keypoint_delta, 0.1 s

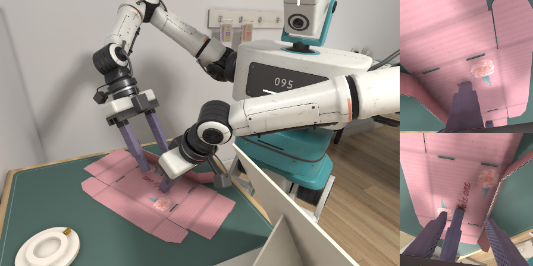R -87 364 507, 43 85 -31, 53 4 85, 70. L -60 415 467, -38 86 33, -67 -1 -74, 0. Base. Camera 433, 3 49 87, 100 -6 0

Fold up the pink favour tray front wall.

R489489483503502502502498503 L500508502502502500502502500 B500500500
